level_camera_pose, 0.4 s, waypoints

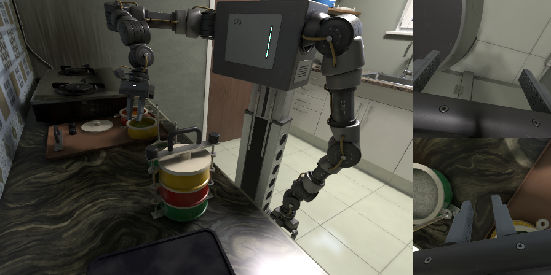R -238 307 709, -8 91 -41, -96 3 27, 27. L 396 864 694, -7 100 -7, 55 -2 -84, 110. Base. Camera 1287, 3 47 88, 100 -6 0
R441577427492591459404503527027 L599716423493600493555498416110 B500500500

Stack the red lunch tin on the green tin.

R432580444460589480434487574027
